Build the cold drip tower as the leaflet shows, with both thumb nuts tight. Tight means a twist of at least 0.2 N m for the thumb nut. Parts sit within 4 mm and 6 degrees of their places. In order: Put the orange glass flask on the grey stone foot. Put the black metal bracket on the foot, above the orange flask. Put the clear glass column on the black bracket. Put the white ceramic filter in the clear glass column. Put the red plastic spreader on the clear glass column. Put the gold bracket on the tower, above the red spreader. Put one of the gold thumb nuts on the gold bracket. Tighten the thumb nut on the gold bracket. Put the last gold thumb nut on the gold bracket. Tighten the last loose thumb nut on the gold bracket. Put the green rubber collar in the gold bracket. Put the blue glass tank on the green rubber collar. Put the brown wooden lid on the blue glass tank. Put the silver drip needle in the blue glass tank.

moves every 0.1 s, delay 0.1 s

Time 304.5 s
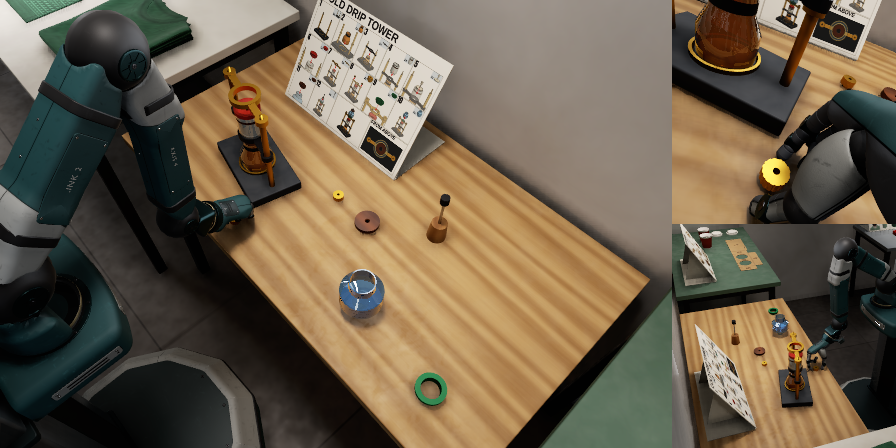C556 R441737417483594531588500547025t515519625i515572626m507544574e428601385

Rt500512500i501489500
Rt500505500
Rt500504498i500495498
Rt501508497i501490497m500500498
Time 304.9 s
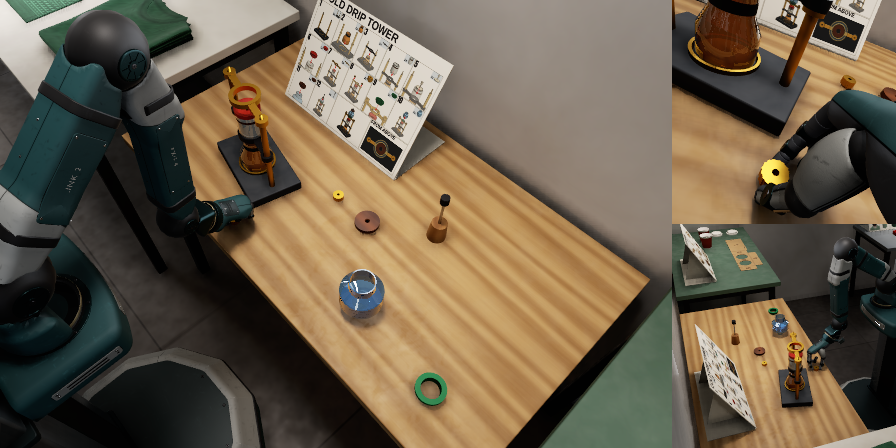C556 R442737417483594531588500547012t515527625i516564626m507544574e428601385

Rt501514496i502486495m500500497
Rt501514496i502487496m500500497
Rt501515496i502486496m500500497
Rm500500497
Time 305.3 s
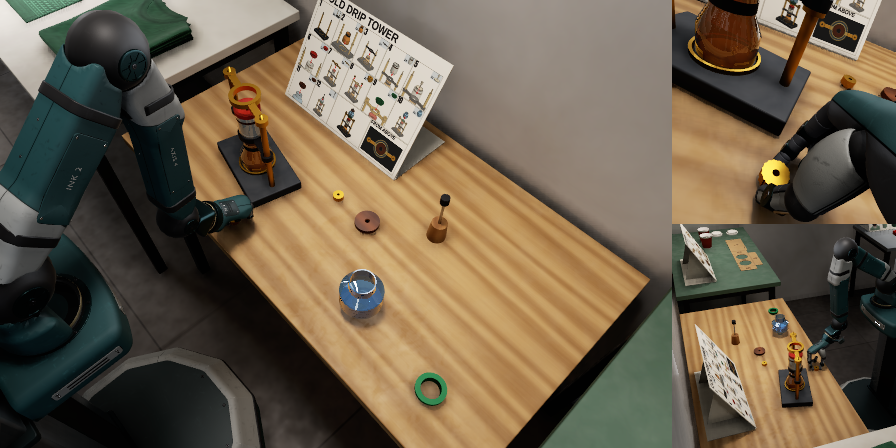C556 R441737417483594531588500547011t515528624i515562625m507544571e428601385

Rm500500497
hold
Rm500500497
R500498500
R500490500
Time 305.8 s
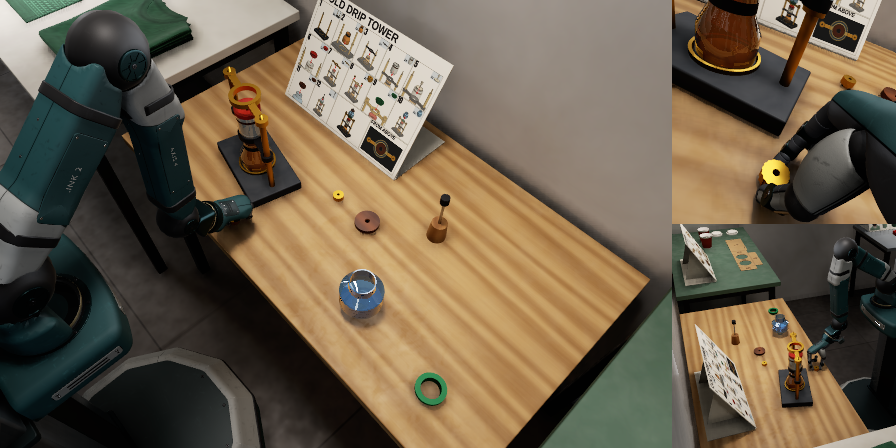C556 R442737417483594531588500547011t515528624i515562626m507544568e428601385

R500479502m500500497
R499467506500499500500
R497459511500497500500
R496454517500496500500
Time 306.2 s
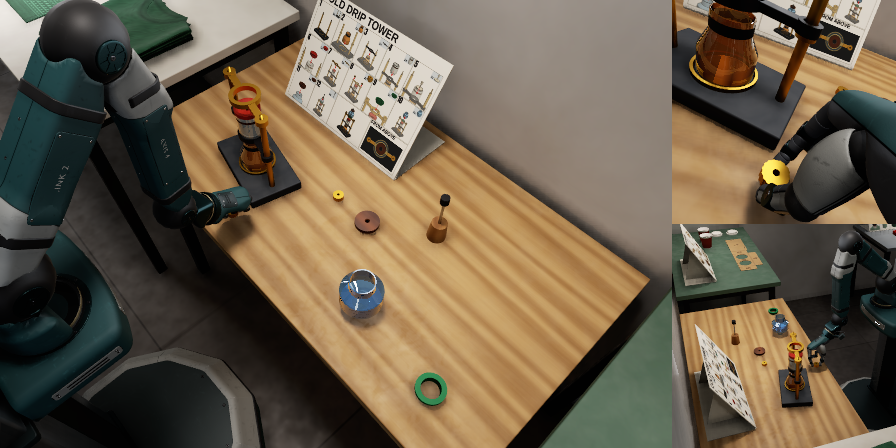C556 R441729418483594531588500548011t515528624i515562626m507545564e423593380

R495453520500496500500
R494454522500495500500
R494454523500495500500
R494454524500496501500
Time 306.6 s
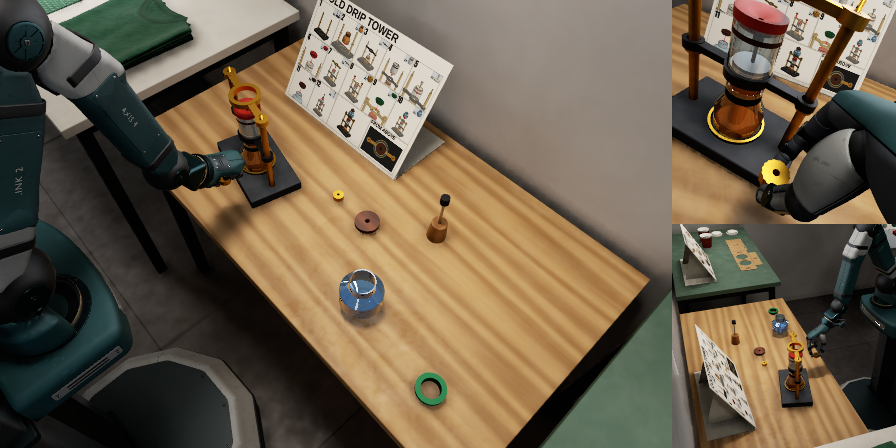C556 R440709426482594530585499553011t515528624i515562626m507544564e410578365

R494454524500496501500
R493454523500496500500
R493454523500496500500
R494454523500496500500
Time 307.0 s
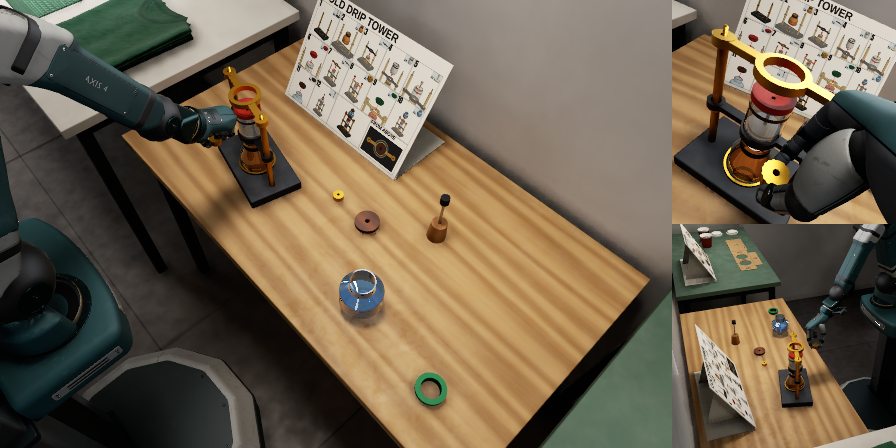C556 R437688436480594529581500559011t515528624i515562626m507544564e400572353

R495456525500496500500
R497460531500496500500
R500468537500497500500
R504484544501497500500
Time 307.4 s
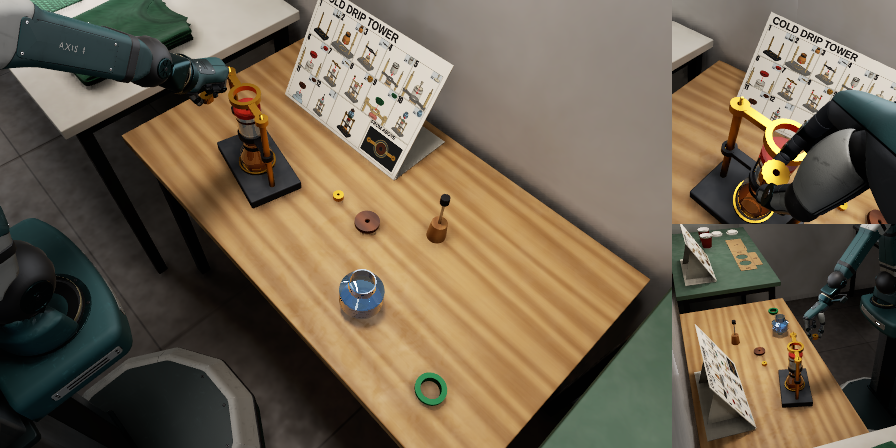C556 R436669447478594527577500563011t515528624i515562626m507544564e396570347

R509499547501498500500
R511509546
R511513540501499500500
R508511530
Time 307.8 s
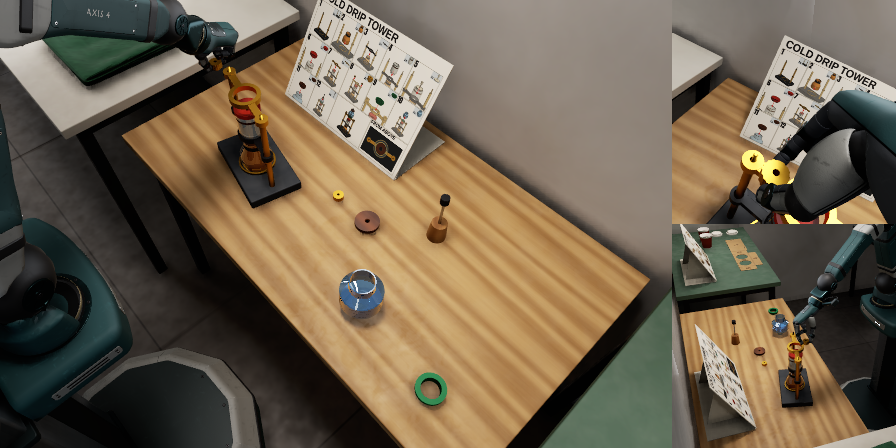C556 R439667466477594526575500566011t515528624i515562626m507544564e401575361

R506507519
R504504509
Rt502514496i502486495m500501499
hold
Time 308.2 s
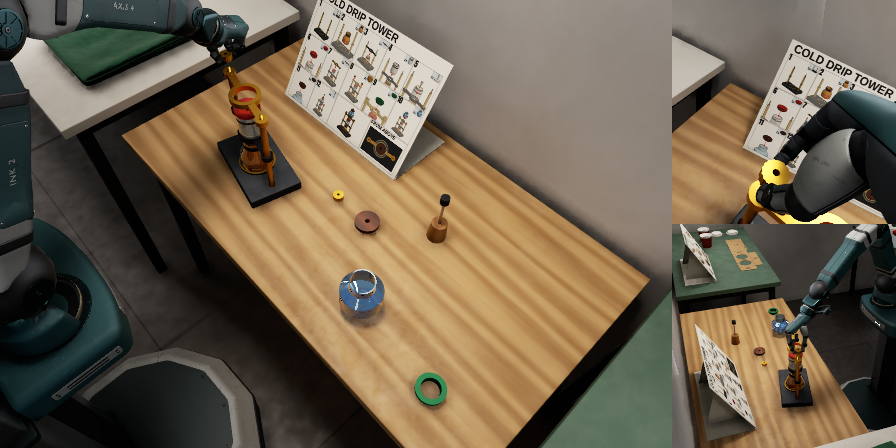C556 R442670476477594526575500566011t515528624i515562626m507544564e404579369

hold
R500505500
R500509500
R500510500
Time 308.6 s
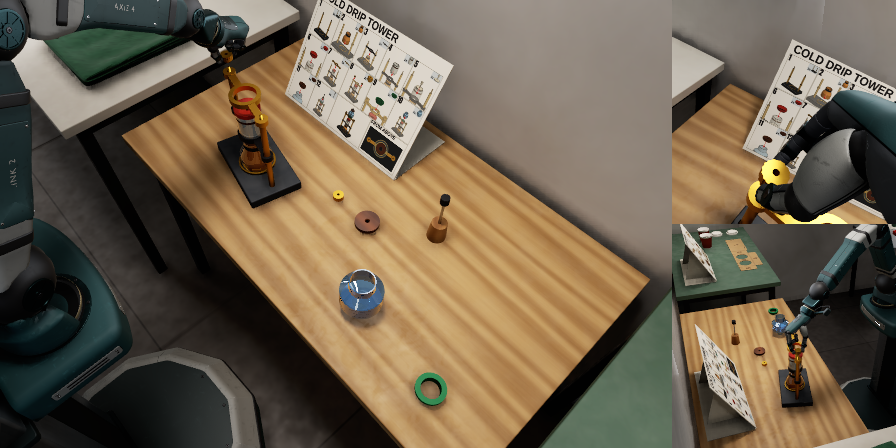C556 R442671476477593527575500566011t515528624i515562625m507545563e404579370

R500509499
R500509499
R500508500
hold
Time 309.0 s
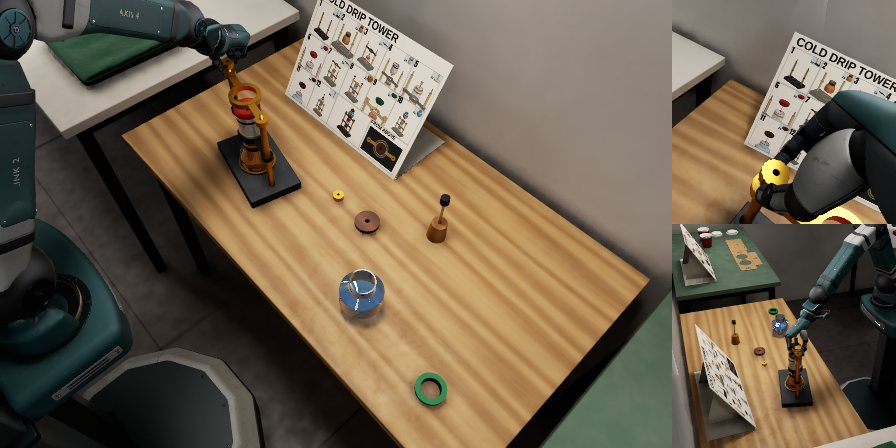C556 R442675476477593527575500566011t515528624i515562625m507545563e405580372

R500501500
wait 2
Rt501510498i501490497
Rt500503499i500496499
Rt500499500i500501500
Rt500497500i500503500
Rt500495500i500505500
Rt500490500i500512500m500498503
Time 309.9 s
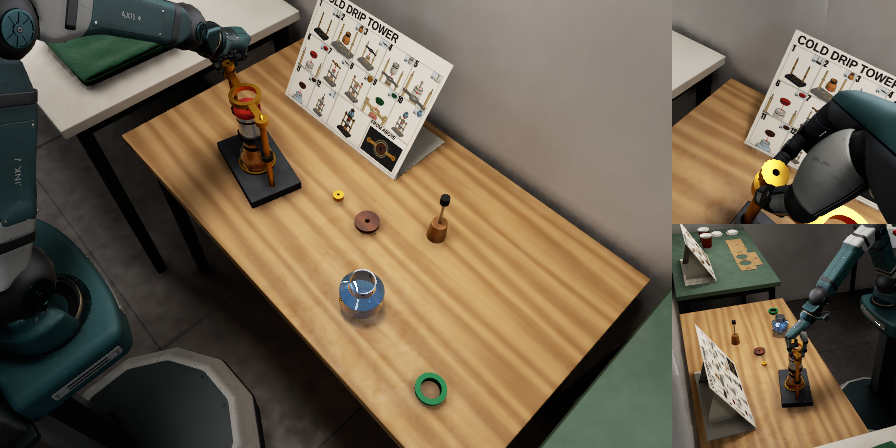C556 R442676476477593527575500566014t515526624i515564626m507545563e405581372

Rt500494500i500510500m500499504
Ri500506500m499499508
Rm499499507
Rm499500506
